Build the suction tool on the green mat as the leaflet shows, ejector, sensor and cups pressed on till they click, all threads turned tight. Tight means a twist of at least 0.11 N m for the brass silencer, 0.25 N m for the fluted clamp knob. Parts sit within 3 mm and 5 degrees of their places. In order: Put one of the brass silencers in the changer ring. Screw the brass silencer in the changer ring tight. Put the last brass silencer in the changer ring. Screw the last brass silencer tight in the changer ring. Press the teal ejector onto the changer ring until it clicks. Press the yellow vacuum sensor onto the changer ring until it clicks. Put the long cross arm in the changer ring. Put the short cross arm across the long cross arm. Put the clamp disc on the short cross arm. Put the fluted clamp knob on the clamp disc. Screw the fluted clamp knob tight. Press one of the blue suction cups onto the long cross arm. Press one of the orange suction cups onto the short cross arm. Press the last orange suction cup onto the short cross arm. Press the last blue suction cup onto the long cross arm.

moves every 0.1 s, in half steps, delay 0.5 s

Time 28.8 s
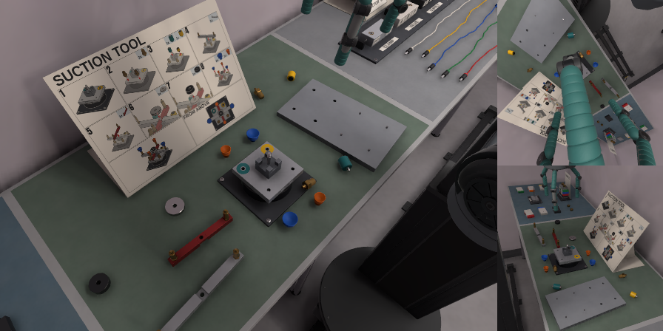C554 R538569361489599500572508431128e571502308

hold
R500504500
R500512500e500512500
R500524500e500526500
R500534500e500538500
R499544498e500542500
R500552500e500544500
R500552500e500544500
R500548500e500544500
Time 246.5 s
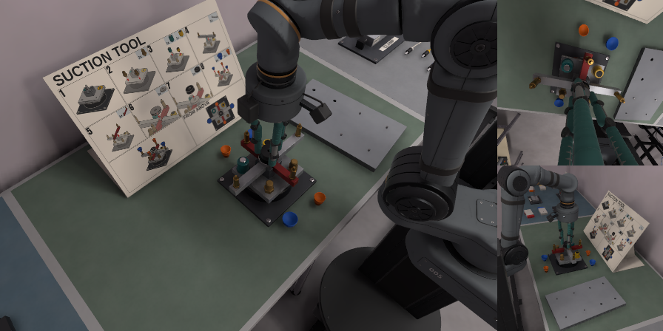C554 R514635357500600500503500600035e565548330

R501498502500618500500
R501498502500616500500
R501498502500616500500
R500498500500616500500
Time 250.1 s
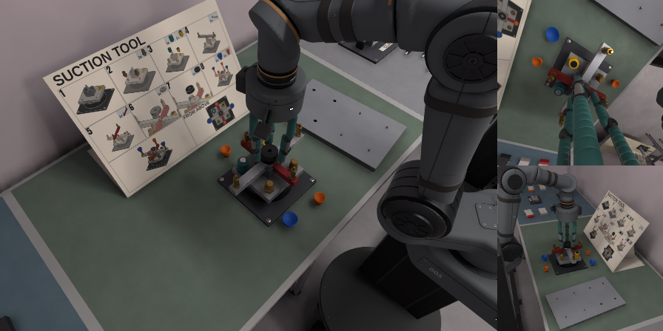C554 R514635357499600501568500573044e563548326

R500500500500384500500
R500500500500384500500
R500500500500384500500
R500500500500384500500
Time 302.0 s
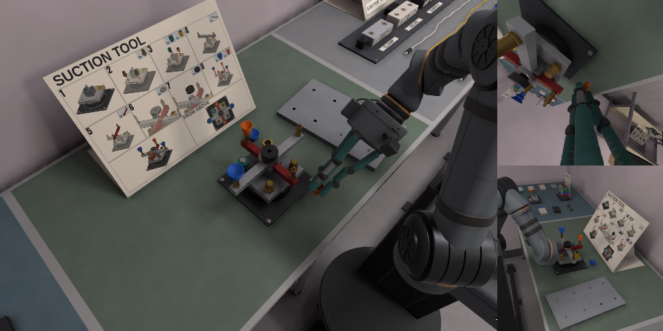C554 R538643343438571465561571536018e579552322

R482488503499510502500
R492504502
R498510501
hold
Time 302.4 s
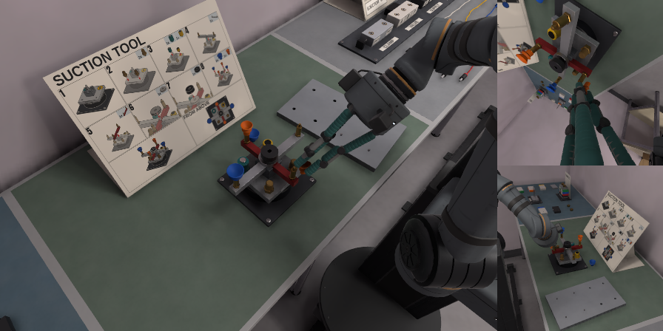C554 R529625344433570478566571524018e578547307

hold
hold
hold
hold
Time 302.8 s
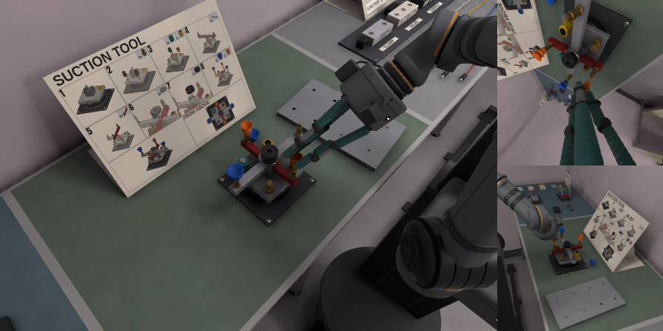C554 R526623345431570482567572519024e578547305

hold
hold
hold
hold
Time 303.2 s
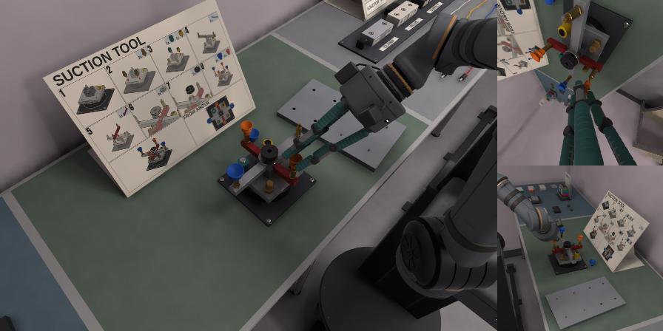C554 R526624345430569481567572520026e578547306

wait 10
R500502500502500499500
R501506502
R500508500
R500508500
R500510500
R500512500
R500510500
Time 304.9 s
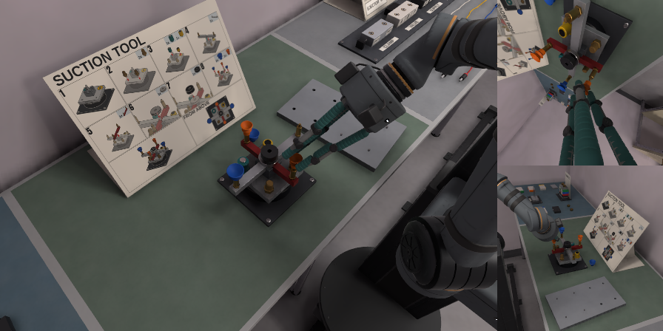C554 R526624345431570482567572520027e578547305

R500510500
hold
hold
hold
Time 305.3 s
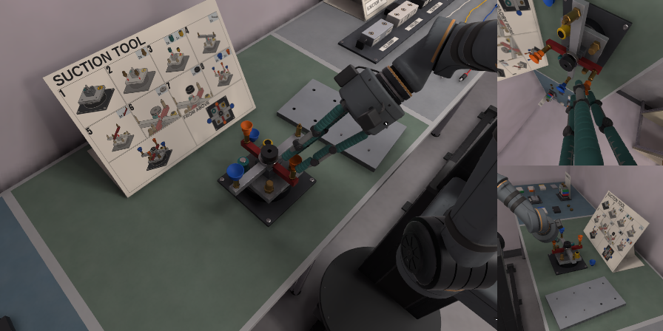C554 R526626345430569482566572520027e578547306

hold
hold
hold
hold
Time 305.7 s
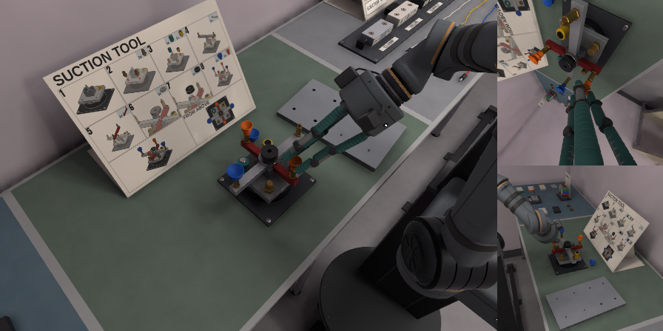C554 R526626345430569482566572520027e578547307

R500510500
R500512500500500500500
R498514501
R498516501500500500500
R498514499500500500500
R498512499501500502500
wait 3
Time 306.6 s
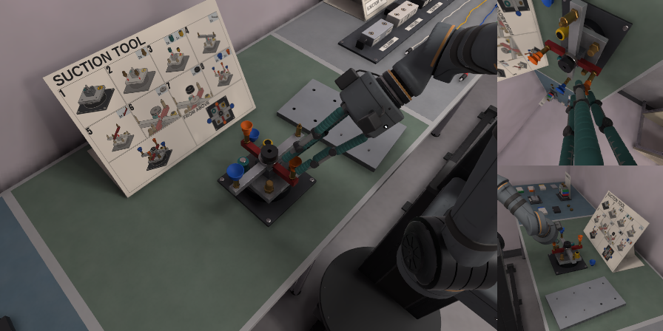C554 R526627345429568482566573520027e578548308

hold
hold
R498508499
R498506501
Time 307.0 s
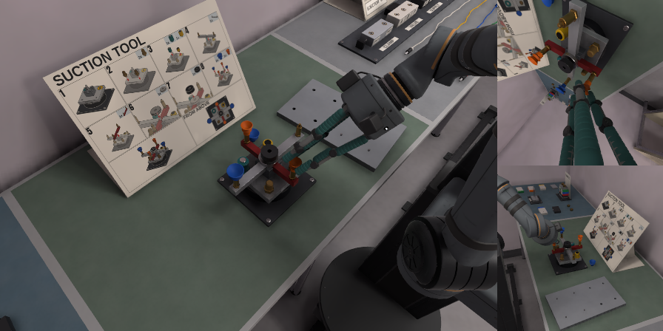C554 R526627345428567482564574519027e578548308

R500502500
R500498500
hold
hold
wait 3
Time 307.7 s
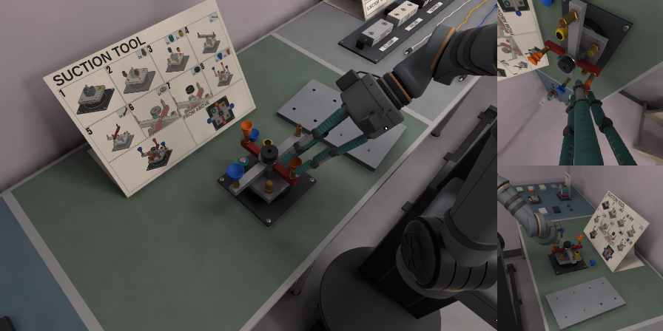C554 R526627345429568482565574520027e578548308

hold
R500500500500500500510
hold
hold
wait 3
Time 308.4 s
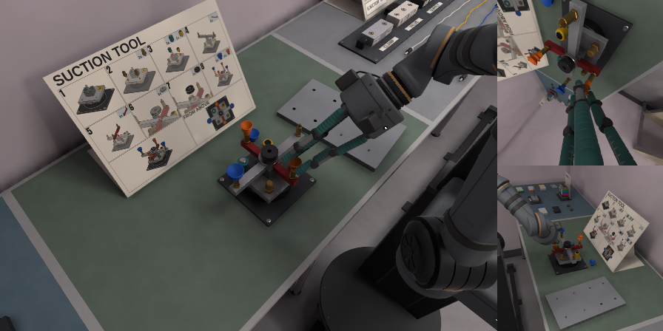C554 R526627345429568482565573520027e578548307

R502494501
R505484503
R503474512500502500500
R500470523
R492472544498502501500
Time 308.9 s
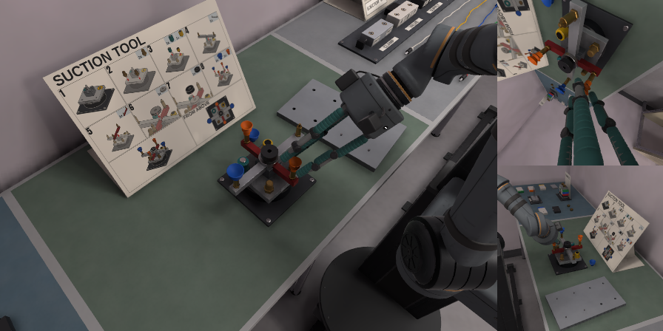C554 R526627345429568482565573520037e578548307

R485480565499504502532
R476490584499506502500
R472496593499508502500
R470500598501508502500
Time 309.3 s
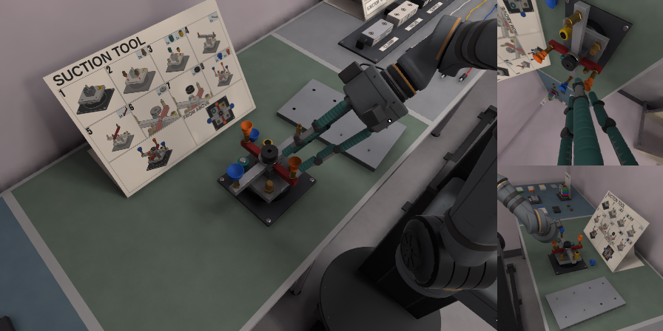C554 R526622347429568483566573519037e578547307

R470504598501508502500
R473516589501508504500
R478532575501508504500
R483556557
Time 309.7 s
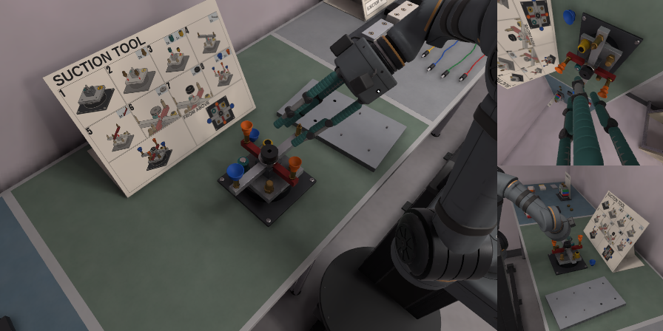C554 R521619366428568484566574515056e576550321

R487576541
R489588528501504502500
R491588519
R493578510502504499500
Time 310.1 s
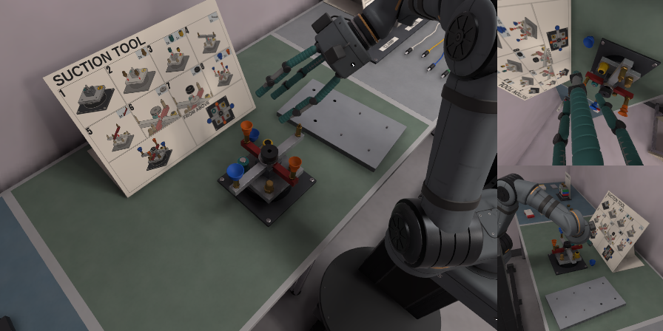C554 R516622382427567486566574513069e573555337

R493562506
R494540502
R496522499
R498510501
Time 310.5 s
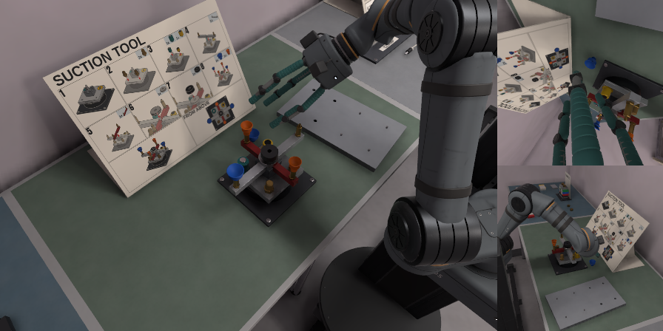C554 R513639390426566487565575511069e572562349

hold
hold
hold
hold
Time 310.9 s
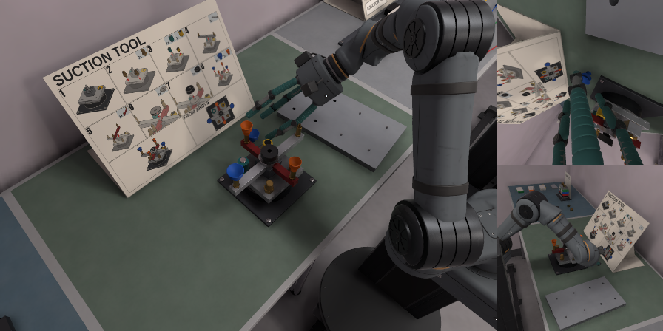C554 R511649391426566488565575511069e571566352

R496504499500500500483
R491510498
R485518498
R480524497
R479524498
R483520499
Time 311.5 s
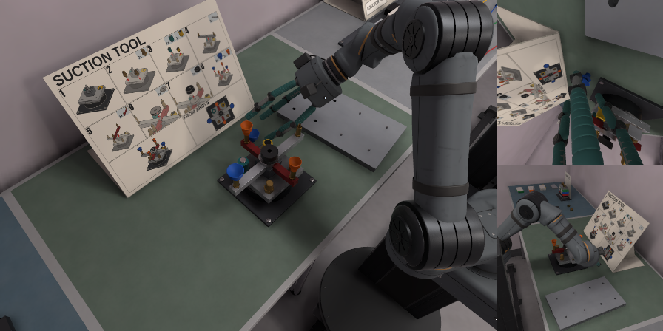C554 R511650391426566489565575511068e570566352

R489514499
R494508500
R496504499
hold
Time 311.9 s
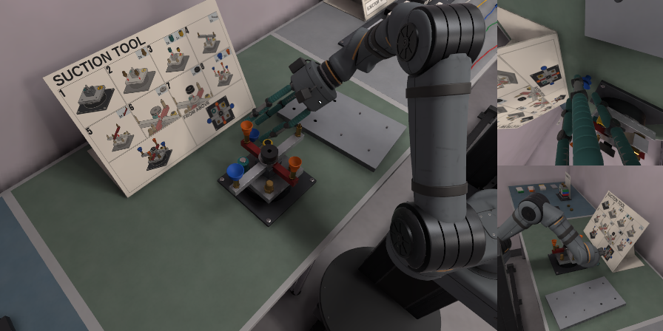C554 R508653390426566488565575511052e568569354

hold
R502500499500500500460
R502500499500500500460
R500500500500500500460
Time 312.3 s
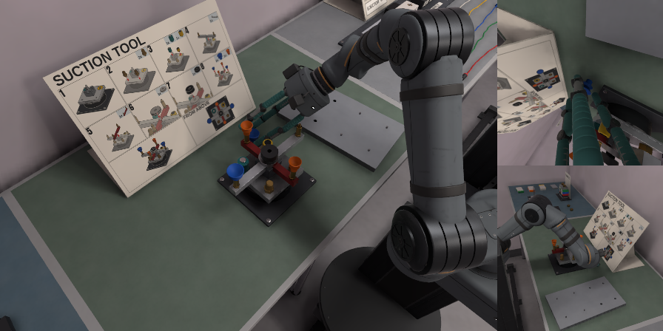C554 R506656390426566489565575511052e567570354

R500500500500500500460
R500500500500500500460
hold
hold
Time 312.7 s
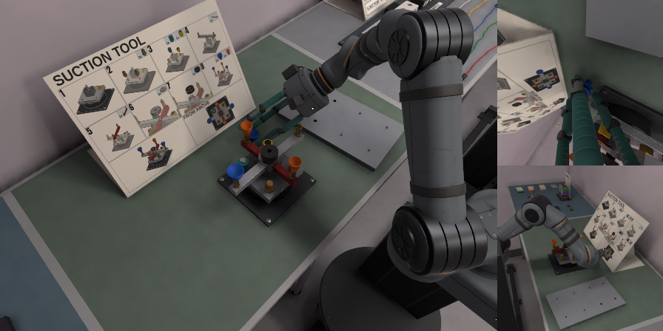C554 R506656390426566489565575511048e567570354

hold
hold
hold
hold
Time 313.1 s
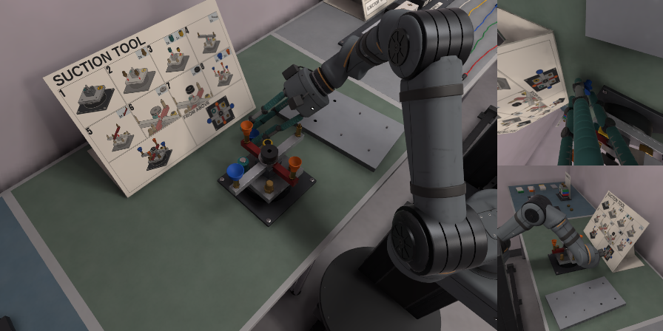C554 R506656390426566489565575511033e567570354

hold
hold
hold
hold
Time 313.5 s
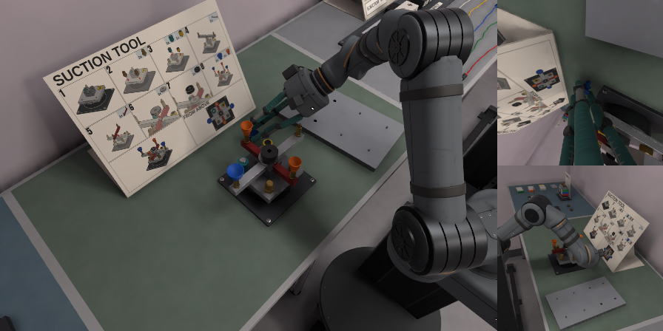C554 R506656390426566489565575511025e567570354

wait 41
R500492500
R500480500
R502460499
R504440499
R505420496
R507408496
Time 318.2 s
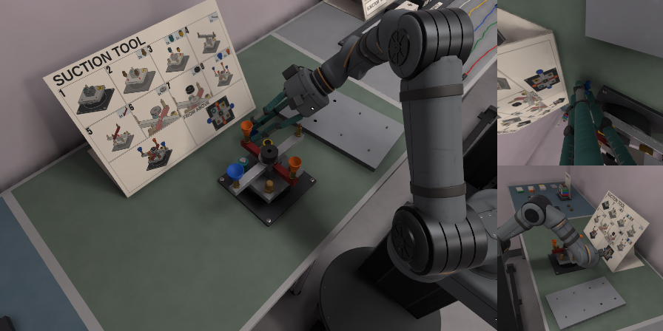C554 R506655390426566489565575511024e567570354

R510402493499502502500
R514402492
R525416485498504501500
R537436475498508501500
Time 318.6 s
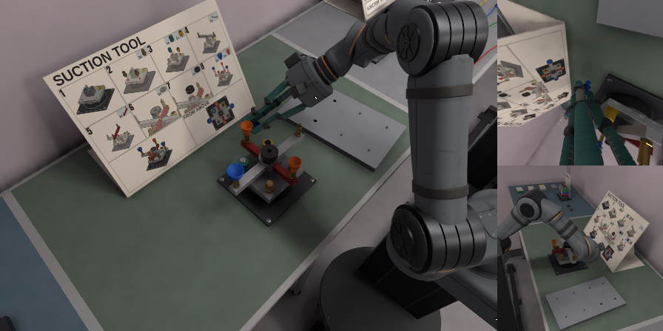C554 R507641389426566489565575511024e568564348

R556460463500512500500
R572482455500514500500
R572498455498512499500
R563510459498510499500
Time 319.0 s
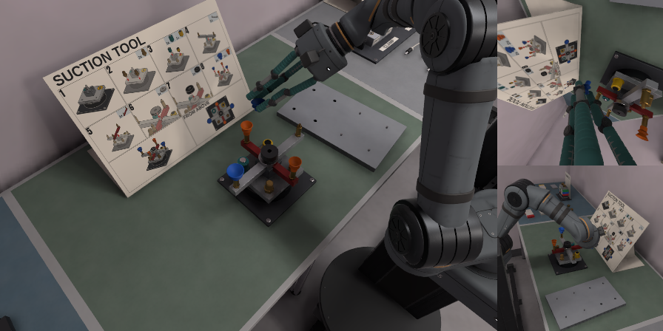C554 R510623387426566491566575510024e571556339

R546520470498508499500
R530522481
R514520492499502498500
R504516499
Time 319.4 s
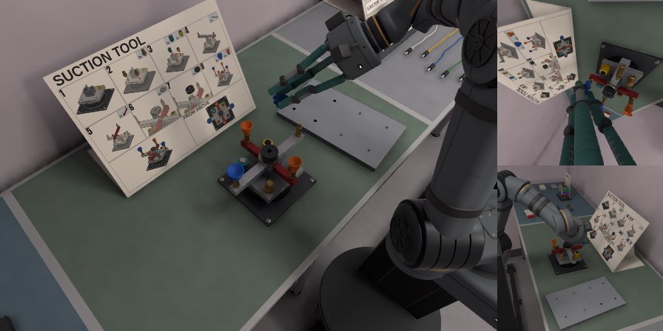C554 R524618378424566500566576503024e577550324

hold
hold
R500500500
hold
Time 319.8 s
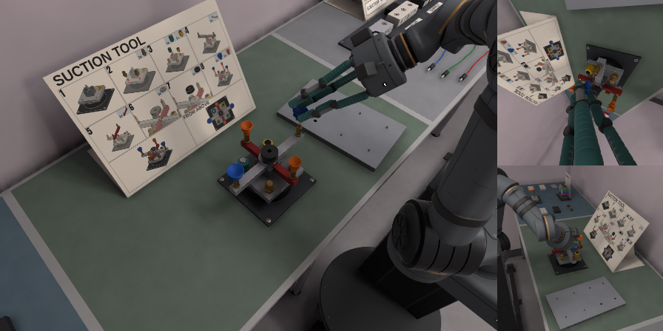C554 R531622374425566503566575500028e578549320

hold
hold
hold
hold
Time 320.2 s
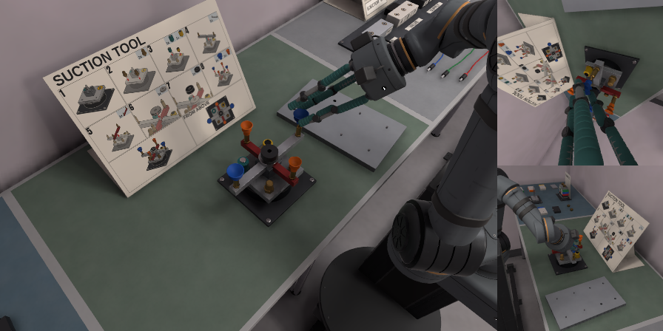C554 R531623374425566503566575499034e578549320

hold
hold
hold
hold
hold
